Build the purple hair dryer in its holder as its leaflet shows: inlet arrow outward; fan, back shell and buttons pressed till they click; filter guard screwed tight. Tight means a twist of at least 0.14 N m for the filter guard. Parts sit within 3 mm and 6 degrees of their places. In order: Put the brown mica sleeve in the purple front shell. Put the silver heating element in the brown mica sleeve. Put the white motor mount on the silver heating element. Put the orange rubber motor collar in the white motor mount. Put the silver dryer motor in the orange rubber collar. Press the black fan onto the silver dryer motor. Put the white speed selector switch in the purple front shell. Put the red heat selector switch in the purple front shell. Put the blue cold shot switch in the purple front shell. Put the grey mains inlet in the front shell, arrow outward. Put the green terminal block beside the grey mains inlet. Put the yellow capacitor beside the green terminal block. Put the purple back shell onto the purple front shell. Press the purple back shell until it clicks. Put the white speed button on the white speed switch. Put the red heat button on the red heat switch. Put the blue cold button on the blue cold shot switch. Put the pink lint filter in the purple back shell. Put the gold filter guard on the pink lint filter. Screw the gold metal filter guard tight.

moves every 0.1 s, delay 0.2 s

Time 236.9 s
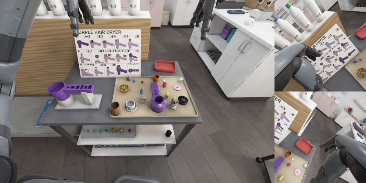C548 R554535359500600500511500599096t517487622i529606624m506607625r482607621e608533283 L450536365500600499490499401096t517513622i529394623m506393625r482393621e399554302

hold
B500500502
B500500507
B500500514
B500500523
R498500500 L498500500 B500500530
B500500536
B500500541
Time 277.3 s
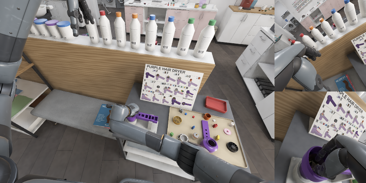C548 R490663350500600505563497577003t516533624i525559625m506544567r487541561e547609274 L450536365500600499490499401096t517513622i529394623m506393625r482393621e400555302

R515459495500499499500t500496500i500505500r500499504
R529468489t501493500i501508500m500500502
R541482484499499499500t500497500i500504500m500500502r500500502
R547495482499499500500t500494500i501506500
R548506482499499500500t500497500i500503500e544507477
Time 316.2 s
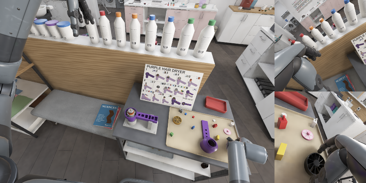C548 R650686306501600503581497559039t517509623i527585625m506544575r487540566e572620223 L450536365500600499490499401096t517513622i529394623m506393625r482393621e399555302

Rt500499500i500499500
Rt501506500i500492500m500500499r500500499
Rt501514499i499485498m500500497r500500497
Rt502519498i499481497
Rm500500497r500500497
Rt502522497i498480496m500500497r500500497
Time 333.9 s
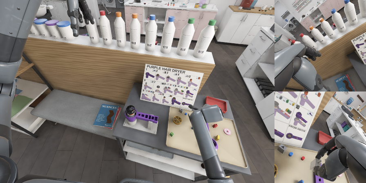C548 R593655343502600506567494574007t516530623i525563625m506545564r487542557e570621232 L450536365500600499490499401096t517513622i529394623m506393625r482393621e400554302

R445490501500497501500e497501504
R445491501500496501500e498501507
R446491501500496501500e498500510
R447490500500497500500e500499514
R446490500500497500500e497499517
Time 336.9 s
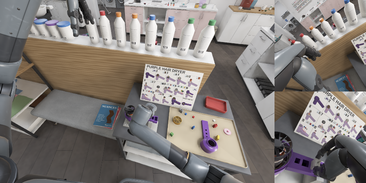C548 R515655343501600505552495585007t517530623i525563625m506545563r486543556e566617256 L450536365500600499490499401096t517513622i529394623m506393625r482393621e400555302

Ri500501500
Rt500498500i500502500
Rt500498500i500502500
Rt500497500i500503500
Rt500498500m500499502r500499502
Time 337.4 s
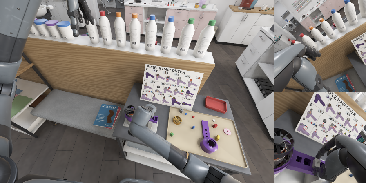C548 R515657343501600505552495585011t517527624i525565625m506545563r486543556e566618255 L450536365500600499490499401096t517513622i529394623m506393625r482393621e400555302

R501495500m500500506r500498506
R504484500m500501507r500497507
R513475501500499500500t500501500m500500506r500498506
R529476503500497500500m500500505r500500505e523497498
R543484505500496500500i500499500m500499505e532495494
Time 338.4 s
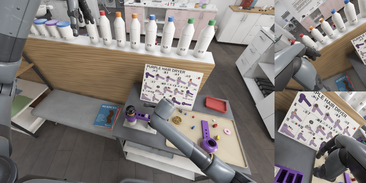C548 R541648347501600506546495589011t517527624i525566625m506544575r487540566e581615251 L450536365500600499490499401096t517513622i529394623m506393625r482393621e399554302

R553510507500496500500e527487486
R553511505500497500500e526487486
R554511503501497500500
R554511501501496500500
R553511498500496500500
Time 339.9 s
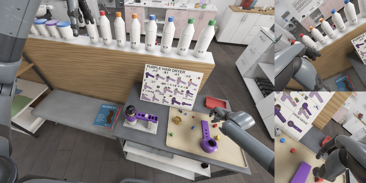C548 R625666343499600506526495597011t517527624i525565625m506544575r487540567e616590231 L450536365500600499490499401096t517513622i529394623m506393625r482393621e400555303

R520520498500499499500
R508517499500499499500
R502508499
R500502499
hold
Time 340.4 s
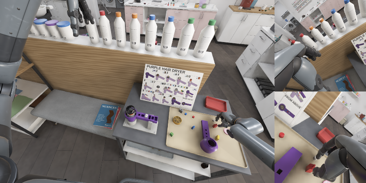C548 R637676340500600506523495597011t517527624i525565625m506544575r487540567e616588235 L450536365500600499490499401096t517513622i529394623m506393625r482393621e399555302

hold
R500503500
R500506501
R500509501
R500511500
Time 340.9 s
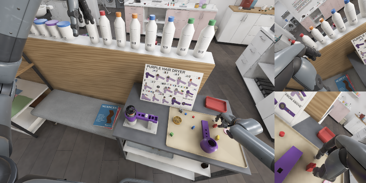C548 R638677340500600506523495597011t517527624i525565625m506544575r487540567e616589236 L450536365500600499490499401096t517513622i529394623m506393625r482393621e400555302

R499512499
R500510499t500503500i500497500
R500507500t500505500i500494500
R500504500t500505500
Rt500505500i500494500
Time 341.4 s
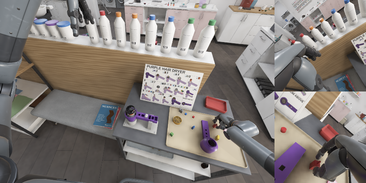C548 R638682340500600506523495597008t517529624i525564625m506544575r487540567e614592238 L450536365500600499490499401096t517513622i529394623m506393625r482393621e400555302

R500500500t500501499i500498499
Rt501505499i500494498m500500499r500500499
Rt501508498i499492497m500500497r500500497
Rt501508498
Rt501508498i499492498m500500497r500500497
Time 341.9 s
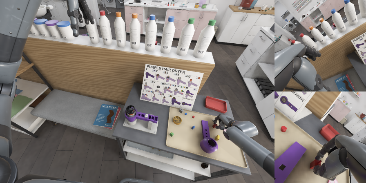C548 R638683340500600506523494597003t517532624i525559625m506544575r487540566e613592238 L450536365500600499490499401096t517513622i529394623m506393625r482393621e400555302

R500500500m500500497r500500497
Ri499491497m500500497r500500497
Rm500500497r500500497
hold
R500498500i499492497m500500497r500501497
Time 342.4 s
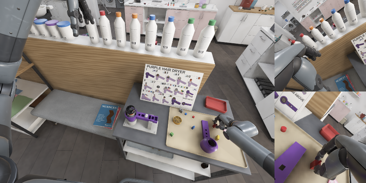C548 R638683340500600506523494597002t516532624i525559625m506544569r487540561e613592238 L450536365500600499490499401096t517513622i529394623m506393625r482393621e400555302

R500495500
R500490500t502508498m500500497
R500486500r500501499
R500485499
R500486499500499501500m500501498r500501499
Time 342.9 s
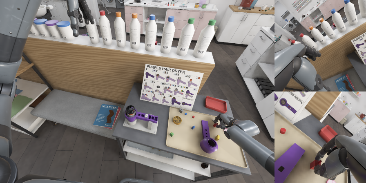C548 R638680341500600506523494597003t516532624i525559625m506544565r487541558e614591237 L450536365500600499490499401096t517513622i529394623m506393625r482393621e400555302

R500491500
hold
hold
hold
R493488501500501500500
R484476501500502500500
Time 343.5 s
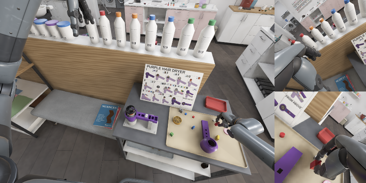C548 R637675340499600506522494597003t516532624i525559625m506545563r486542557e617588236 L450536365500600499490499401096t517513622i529394623m506393625r482393621e400555302

R471473500500503500500
R459476500500503500500
R452479501500504500500e495508489
R450482502500505500500
R449484503499505500500
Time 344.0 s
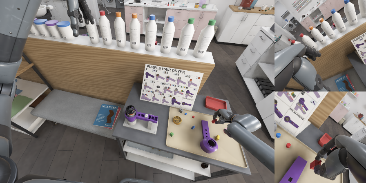C548 R626665341499600506525494597003t516532624i525559625m506545563r486542556e616588229 L450536365500600499490499401096t517513622i529394623m506393625r482393621e400555303

R449485503499504500500
R448485502500504500500
R448485501500504500500
R449484502500504500500
R448484502499504500500e485516515
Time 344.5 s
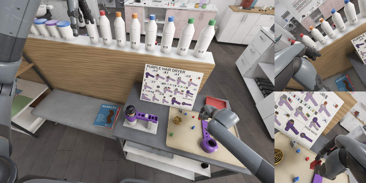C548 R596656342500600506535495594003t516532624i525559625m506545563r486542556e609598229 L450536365500600499490499401096t517513622i529394623m506393625r482393621e400554302

R449485502499504500500t503508498e483515518
R449485503500505500500e480516520
R449485503500505500500e477516522
R448484502499504501500e475516524
R449484502499504501500e473514526
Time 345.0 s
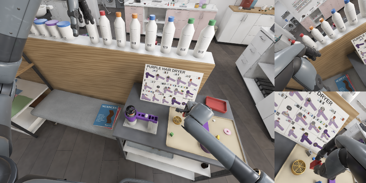C548 R571648343501600506542495591003t517532624i525559625m506545563r486542556e601606236 L450536365500600499490499401096t517513622i529394623m506393625r482393621e400555302

R449485502500504500500e471513527
R449486502500504500500e468511528
R449487502499504500500e465509528
R448489502500505500500e463506527
R448493502500505500500e462504525
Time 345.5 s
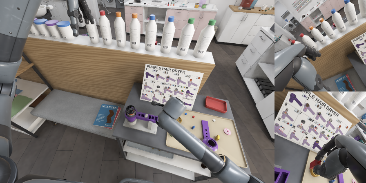C548 R543640344500600505549495587003t517532624i525559625m506545563r486542556e586613250 L450536365500600499490499401096t517513622i529394623m506393625r482393621e400554302

R448501502500504500500e461502522
R451510502499504500500e463501517
R463521501500504500500e471501509
R475528500500503500500e481501502
R488528500
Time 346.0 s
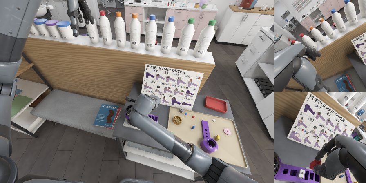C548 R514640345501600504557496582003t517532624i525559625m506545563r486542556e563615263 L450536365500600499490499401096t517513622i529394623m506393625r482393621e400554302

R496521500
R501512500500500501500
hold
hold
hold
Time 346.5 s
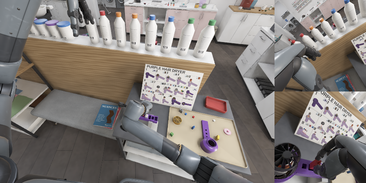C548 R509651345501600504559496581003t517532624i525559625m506545563r486542556e560615262 L450536365500600499490499401096t517513622i529394623m506393625r482393621e400555302

R500500499500499500500
R500501499
R500501499501498500500
R500501499501497499500
R500502500
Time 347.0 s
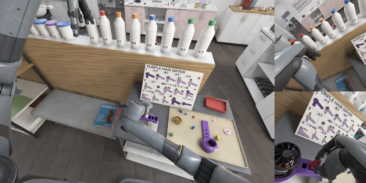C548 R509651345501600505558496581003t517532624i525559625m506545563r486542556e561616262 L450536365500600499490499401096t517513622i529394623m506393625r482393621e400555302

R500502500500499500500
R500504500
R500506500
R500508500
R500509500t501506498i499494498
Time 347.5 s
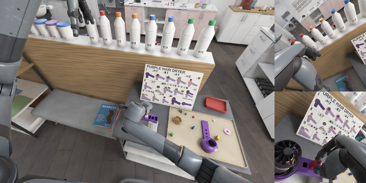C548 R509653345502600505556495583003t517532624i525559625m506545563r486542556e562616261 L450536365500600499490499401096t517513622i529394623m506393625r482393621e400555302

R500508500t501502499i500498499
R500506500t500499500i500501500
Rt500499500i500501500
Rt500498500i500502500
Rt500498500i500502500
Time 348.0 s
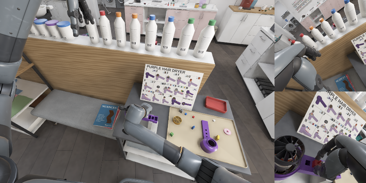C548 R509657345502600505556495583005t517531624i525560625m506545563r486542556e561616261 L450536365500600499490499401096t517513622i529394623m506393625r482393621e400555302

Rt500496500i500503500
hold
R501495499t500498500i500502500m500500501
R504483499500502500500t500501500m500499505r500499505
R512476499500505500500m500500506
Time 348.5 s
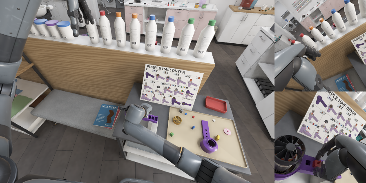C548 R509657345502600505556495583011t517527624i525564625m506545563r486542556e562616261 L450536365500600499490499401096t517513622i529394623m506393625r482393621e400555302

R529478497500510500500m500500506r500499505e512500497
R545488495500515500500t500502500i500499500m500500507r500499506e518502491
R552499495500516500500t500501500e518503486
R554508495500517499500t500501500m500500504e517503483
R553513494500517499500e516502483
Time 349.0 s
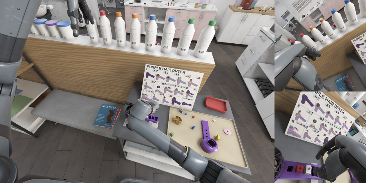C548 R521648344502600505566495575009t517528624i525564625m506544571r487541563e566616259 L450536365500600499490499401096t517513622i529394623m506393625r482393621e400555302

R551515494500517500500e515501484
R551515495500517500500
R551515495500516499500
R552516494500516499500
R552516494500517499500e511499490
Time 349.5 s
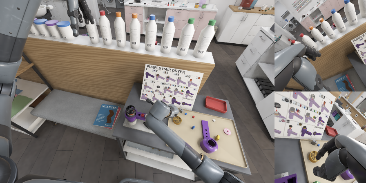C548 R549654341503600505586495550008t517529624i525563625m506544575r487540566e574617250 L450536365500600499490499401096t517513622i529394623m506393625r482393621e400555302

R552515495500517500500e511498493
R553516495500517499500e510498494
R551517495501517499500e507498496
R548519495501516499500e505498498
R541522495500514500500e503498502
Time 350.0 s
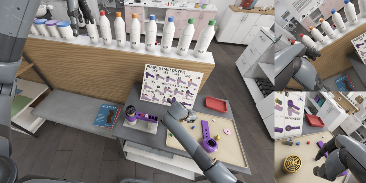C548 R577662338504600504598495522008t517529624i525563625m506544575r487540566e580617245 L450536365500600499490499401096t517513622i529394623m506393625r482393621e400554302

R530523496500511500500
R518521498500507499500
R508516499500503499500
R503508500
hold
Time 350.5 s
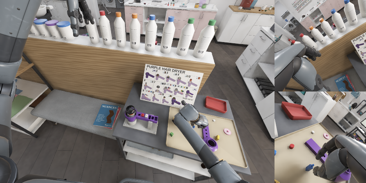C548 R596674336505600503600495499008t517529624i525563625m506544575r487540566e581616246 L450536365500600499490499401096t517513622i529394623m506393625r482393621e399555302

hold
R500503500
R500506500500499500500
R500509500
R500512499500499500500
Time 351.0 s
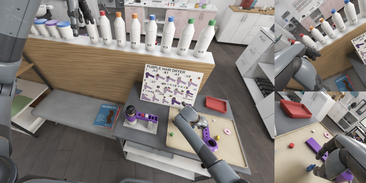C548 R597677336506600503600494498008t517529624i525563625m506544575r487540566e580616246 L450536365500600499490499401096t517513622i529394623m506393625r482393621e400555302

R499512499
R500510500t500503500i500497500
R500506500t500505500i499495500
R500504500i499494500
Rt500505500i499494500
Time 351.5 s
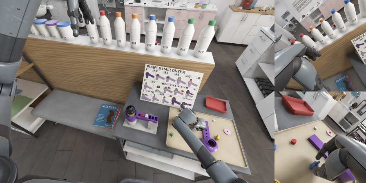C548 R597682336506600503600494499006t517531624i525562625m506544575r487540566e579616247 L450536365500600499490499401096t517513622i529394623m506393625r482393621e400555302

Rt501500500
Rt501504499i500496498m500500499
Rt501508497i499492496m500500497r500500497
hold
Rt501509498m500500497r500500497
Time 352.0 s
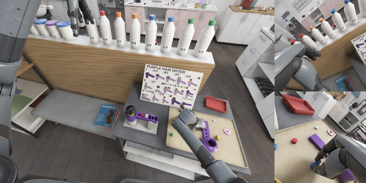C548 R597683336506600503600494499001t517533624i524557625m506544575r487540566e579616247 L450536365500600499490499401096t517513622i529394623m506393625r482393621e400555302

Rm500500497r500500497
Rt502508498m500500497
Ri499492498m500500497r500500497
hold
R500498500m500500497r500501497
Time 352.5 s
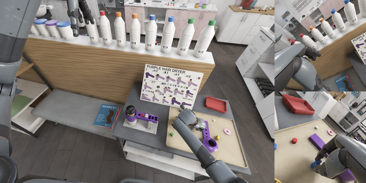C548 R597683336506600503600494499000t516535623i524557625m506544570r487541561e579616247 L450536365500600499490499401096t517513622i529394623m506393625r482393621e400555302

R500495500
R500490499m500500497r500501498
R500486499
R500485500
R500487500i499492497m500501498r500501499
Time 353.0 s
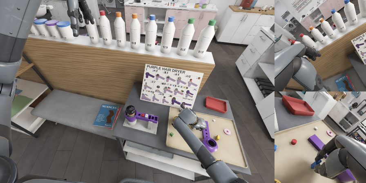C548 R597681336506600503600494499000t516535623i524557625m506544566r487542558e580616246 L450536365500600499490499401096t517513622i529394623m506393625r482393621e400555302

R500492500
R500497500
hold
hold
R494488501500498500500e505499498
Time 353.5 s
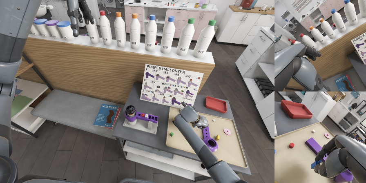C548 R597676336506600503600494499000t516534623i524557625m506545563r486543556e580616245 L450536365500600499490499401096t517513622i529394623m506393625r482393621e400555302

R485475501500496500500
R472470503500492500500
R461471504500488500500
R454474505500487500500
R451477505500487500500e493501506
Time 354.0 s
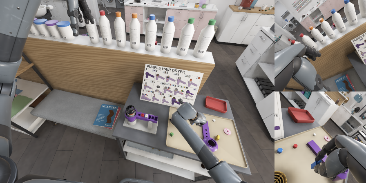C548 R586664337506600504599494511000t516534623i524557625m506545563r486543556e580616244 L450536365500600499490499401096t517513622i529394623m506393625r482393621e400554302

R451479506500486500500e493500509
R451480506500486500500e490501510
R450480506500487500500e488501512
R451480505500487500500t503508498e487500514
R451479506500487501500e486500515
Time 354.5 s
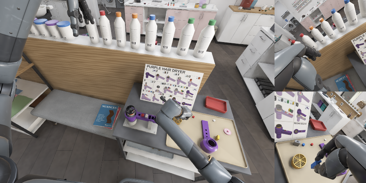C548 R562654340505600505594493533000t516534623i524557625m506545563r486543556e577617248 L450536365500600499490499401096t517513622i529394623m506393625r482393621e400554302

R451479506500487501500e485499516
R450480506500486500500e484498517
R450481505500486500500e482497518
R450483505500487500500e481496518
R449486506500487501500e479495519
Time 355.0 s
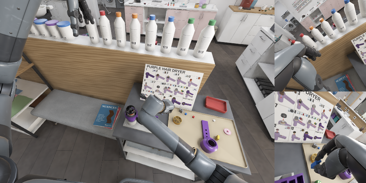C548 R535643343504600507583493555000t516534623i524557625m506545563r486543556e569617256 L450536365500600499490499401096t517513622i529394623m506393625r482393621e400554302

R448494506500487501500e478495517
R450503506500487501500
R461517504500488500500
R474527503501489500500
R487528501
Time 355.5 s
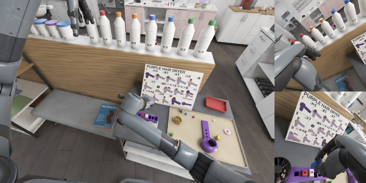C548 R508640346502600507568493573000t516534623i524557625m506545563r486543556e558614265 L450536365500600499490499401096t517513622i529394623m506393625r482393621e400554302

R497522500500498501500
R501513499
R501504500500500501500
hold
hold
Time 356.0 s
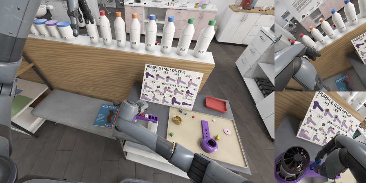C548 R503651346502600507562493578000t516534623i524557625m506545563r486543556e555614265 L450536365500600499490499401096t517513622i529394623m506393625r482393621e400554302

hold
R501501500500499500500
R502501500500498500500
R502502499
R501502499500499500500
